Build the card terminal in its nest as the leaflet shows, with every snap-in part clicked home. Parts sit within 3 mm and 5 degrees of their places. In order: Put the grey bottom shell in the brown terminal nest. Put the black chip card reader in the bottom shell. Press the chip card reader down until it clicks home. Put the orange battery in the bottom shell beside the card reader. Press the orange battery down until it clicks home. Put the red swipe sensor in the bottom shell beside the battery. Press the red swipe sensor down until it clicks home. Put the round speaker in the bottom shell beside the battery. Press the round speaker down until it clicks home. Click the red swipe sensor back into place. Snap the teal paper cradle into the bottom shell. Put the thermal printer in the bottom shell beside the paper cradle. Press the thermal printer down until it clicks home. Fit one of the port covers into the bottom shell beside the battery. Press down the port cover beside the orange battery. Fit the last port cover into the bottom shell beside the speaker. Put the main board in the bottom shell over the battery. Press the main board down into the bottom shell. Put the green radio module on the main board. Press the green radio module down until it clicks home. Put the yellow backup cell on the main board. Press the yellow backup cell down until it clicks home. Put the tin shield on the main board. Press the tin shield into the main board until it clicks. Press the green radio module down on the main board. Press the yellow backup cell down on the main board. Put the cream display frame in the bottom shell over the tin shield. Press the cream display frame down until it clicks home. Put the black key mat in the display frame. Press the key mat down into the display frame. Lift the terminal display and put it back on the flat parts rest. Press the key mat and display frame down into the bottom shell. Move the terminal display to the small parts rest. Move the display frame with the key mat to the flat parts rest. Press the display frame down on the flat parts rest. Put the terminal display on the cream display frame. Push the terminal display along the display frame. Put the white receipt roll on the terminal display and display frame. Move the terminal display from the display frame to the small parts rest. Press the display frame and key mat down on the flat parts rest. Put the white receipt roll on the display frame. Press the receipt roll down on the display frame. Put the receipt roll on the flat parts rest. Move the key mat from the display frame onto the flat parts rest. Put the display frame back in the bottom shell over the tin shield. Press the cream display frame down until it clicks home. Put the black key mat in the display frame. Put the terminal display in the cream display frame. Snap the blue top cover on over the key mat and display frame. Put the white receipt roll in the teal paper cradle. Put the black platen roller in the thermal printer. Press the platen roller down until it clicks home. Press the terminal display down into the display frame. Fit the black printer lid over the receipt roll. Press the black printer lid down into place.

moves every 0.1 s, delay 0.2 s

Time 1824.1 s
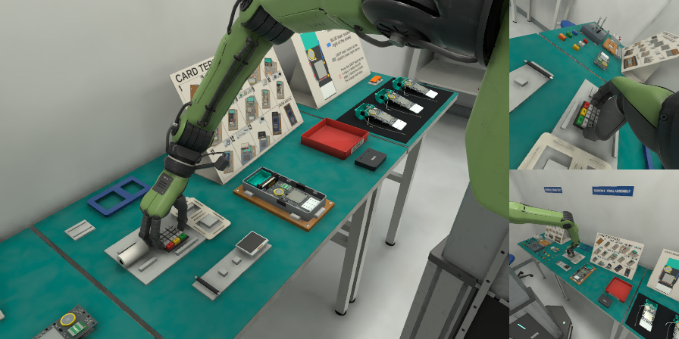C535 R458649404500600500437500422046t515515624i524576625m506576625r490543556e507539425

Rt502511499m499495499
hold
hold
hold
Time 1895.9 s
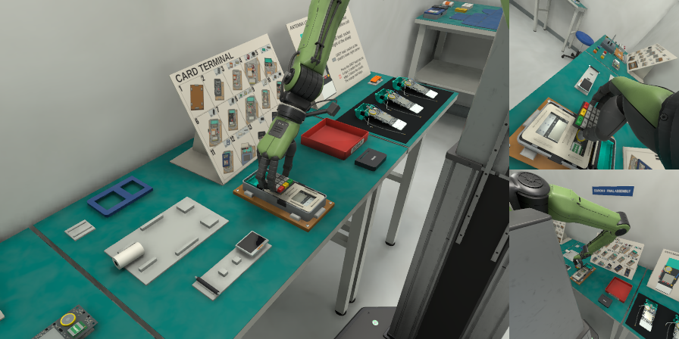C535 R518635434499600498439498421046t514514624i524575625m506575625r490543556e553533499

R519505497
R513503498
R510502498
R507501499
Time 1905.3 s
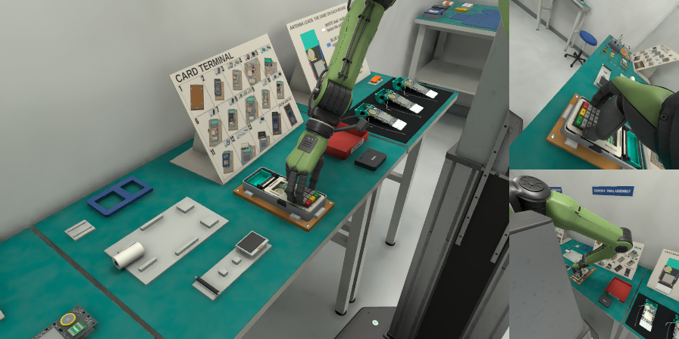C535 R532642432498600499438498421045t515514625i523575626m507575625r490543556e570543498

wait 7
R500501500
hold
hold
hold
hold
hold
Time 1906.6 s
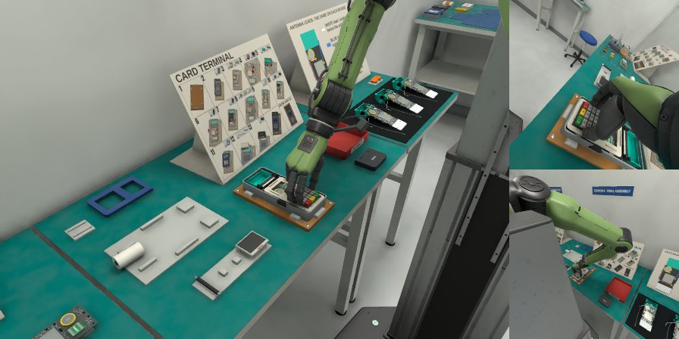C535 R532642432498600499438498421045t516514625i523575626m507575625r490543556e570543498

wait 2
Rt501511499i500495499m499495499
Rt500505500i500498500m499498500
Rt500499500i500501500m500501500
Rt500498500i500502500m501502500
Rt500497500i500503500m501503500
Rt500496500i500504500m500504500
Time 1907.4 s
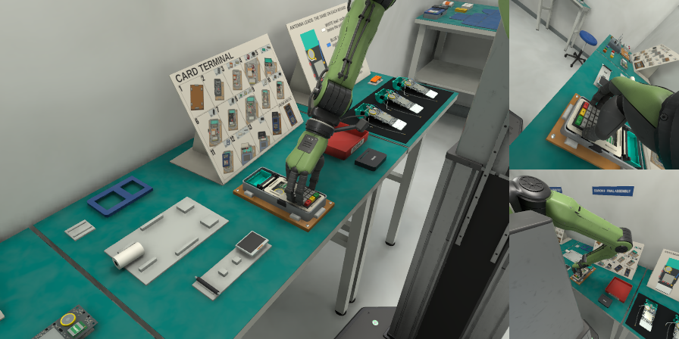C535 R532642432498600499438498421048t515513625i524576626m507576625r490543556e570543498

Rt500493500i500509500m500510500r500499503
Rt500493499m500510500r500499505
Rt500498499i500504499m500505500r500499505
R500500499t500502500r500499505
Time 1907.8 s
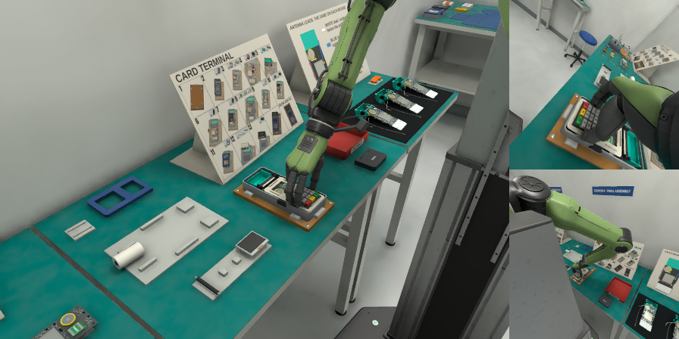C535 R532642432498600499438498421061t515507625i524584626m507583625r490542558e570543498

Rm499499500r500499505
Rr500499504
hold
hold
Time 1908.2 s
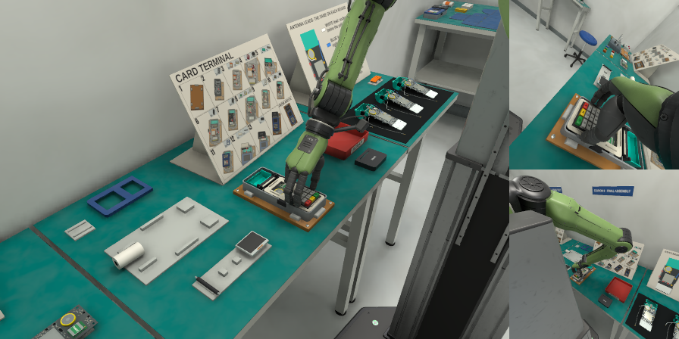C535 R532642432498600499438498421062t515508624i524585625m506586625r490541565e570543498

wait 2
R500499500
R500493500e497493501
R500485500e498485501
R500480500e500480500
R501480500e501480500
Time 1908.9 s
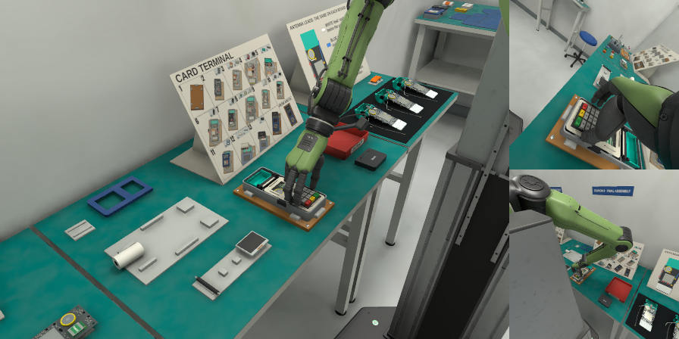C535 R531641432498600499438498421062t515508624i524585625m506585625r490540566e570542499

R501485500e501485500
R500493500
hold
hold
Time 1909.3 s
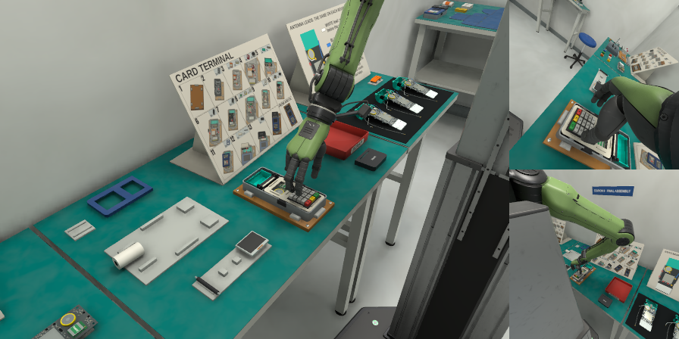C535 R532633432498600499438498421062t515508624i524585625m506585625r490540566e570535499

hold
hold
hold
hold
hold
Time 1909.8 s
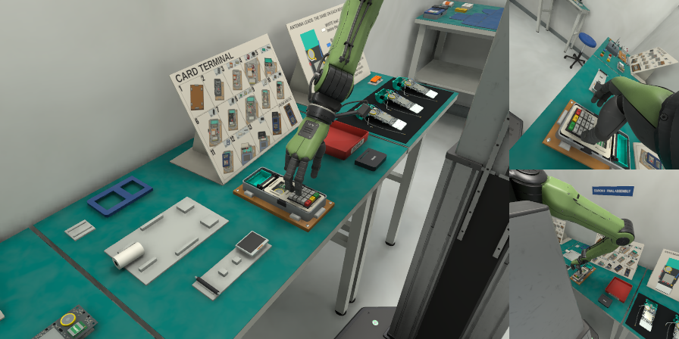C535 R531633432498600499438498421062t515508624i524585625m506585625r490540566e570534499

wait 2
R493494498
R484487495
R472479490
R466473487500500499500
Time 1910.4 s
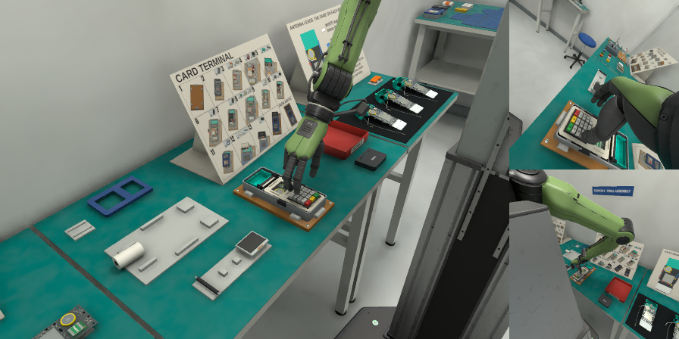C535 R530632431498600499438498421062t515508624i524585625m506585625r490540566e568534499

R465469483
R468468480t500499500m500501500
R472467476
R475466474
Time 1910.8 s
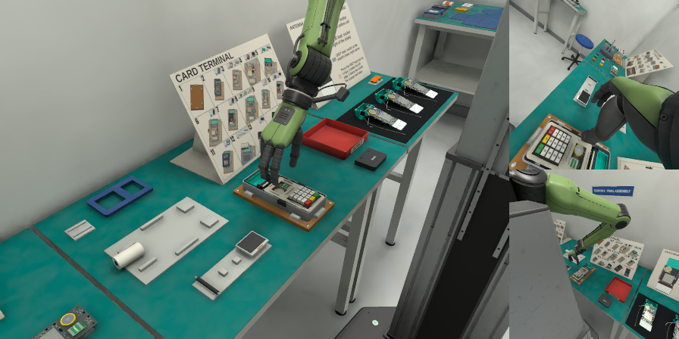C535 R516621425500600499439499421062t515508624i524585625m506585625r490540566e549525498

R477466472499499500500
R479465471
R484465469500500499500
R489466468
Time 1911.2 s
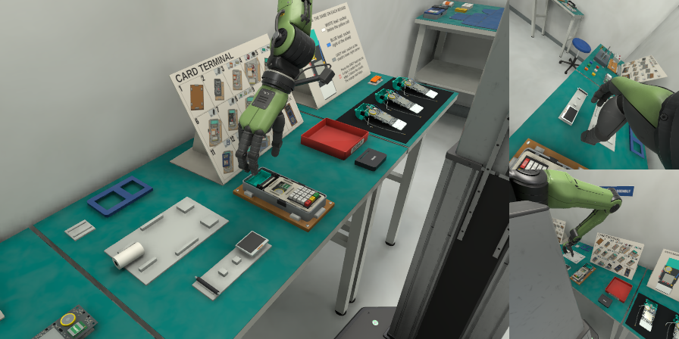C535 R506607414500600499439499421063t515508624i524585625m506586625r490540566e528511491

R494472472
R497479479
R499489490
R500496497500500500500
